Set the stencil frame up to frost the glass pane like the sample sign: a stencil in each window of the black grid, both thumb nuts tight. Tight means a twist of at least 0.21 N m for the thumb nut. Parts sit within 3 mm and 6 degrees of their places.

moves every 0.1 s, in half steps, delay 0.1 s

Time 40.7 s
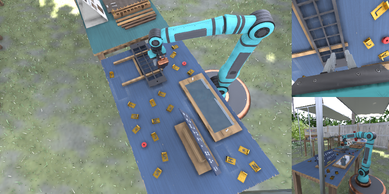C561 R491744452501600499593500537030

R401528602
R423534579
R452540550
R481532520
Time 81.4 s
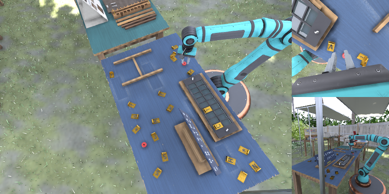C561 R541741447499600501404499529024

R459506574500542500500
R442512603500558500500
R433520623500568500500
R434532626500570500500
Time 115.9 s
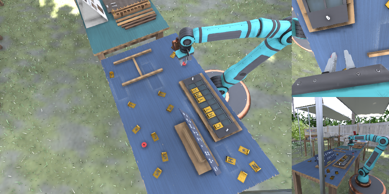C561 R537744449500600499409499459024

R471506632
R471510639504496502500
R468514646504496502500
R467516653503496499500
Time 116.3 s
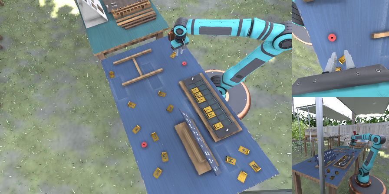C561 R531745473500600499410499456024

R466522651503496499500
R470536637503496499500
R476550609
R488556568
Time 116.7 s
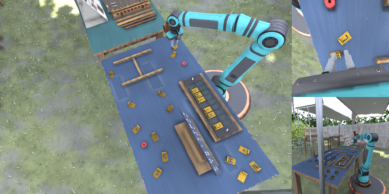C561 R525750499500600499411499454024

R495550531
R500530509
hold
hold
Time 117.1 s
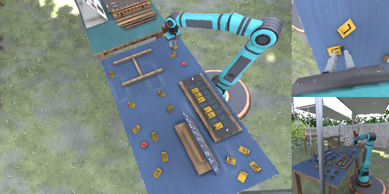C561 R524758505500600500411500454024

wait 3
R504498500
hold
hold
R503498499
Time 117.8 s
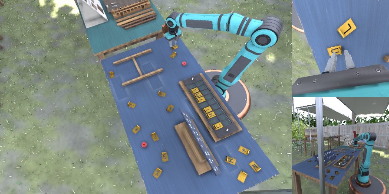C561 R524758505500600500411500454024

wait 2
R503508499
R503520499
R503530499
R502528501
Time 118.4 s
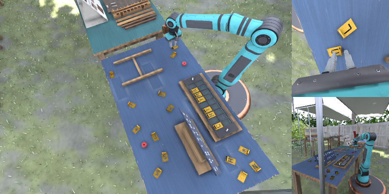C561 R524760505500600500411500454024

R502518501
hold
hold
hold
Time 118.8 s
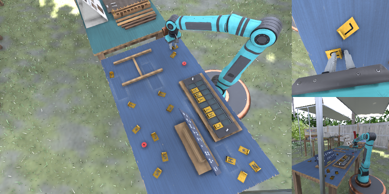C561 R524764505500600500411500454024

R502498501500500500476
hold
hold
R503498499
